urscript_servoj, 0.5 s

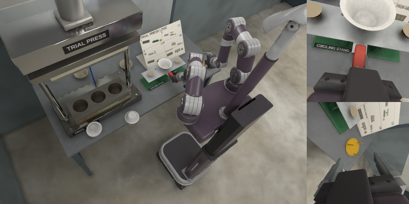R joints 19 21 52 121 0 -62 -90, 394 -304 1042, 70 -24 -67, 64 -22 74, 94. L joints -43 64 36 68 57 -33 -16, 488 -73 883, 65 1 -76, 1 -100 0, 30. Torso joints 879. Base. Camera -241 709 2209, 40 -34 -85, -56 -82 7
servoj([0.3274, 0.3620, 0.9091, 2.1171, 0.0047, -1.0789, -1.5682]) # right
rq_move(0) # right
servoj([-0.7530, 1.1206, 0.6236, 1.1853, 0.9875, -0.5767, -0.2754]) # left
rq_move(173) # left
set_torso([0.879])
set_base([0.000, 0.000, 0.0000])

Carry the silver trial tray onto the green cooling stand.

servoj([0.3272, 0.3621, 0.9101, 2.1173, 0.0048, -1.0806, -1.5682]) # right
servoj([-0.7643, 1.2370, 0.5949, 1.0914, 0.9903, -0.5890, -0.2718]) # left
rq_move(255) # left
set_base([0.000, 0.000, -0.0002])
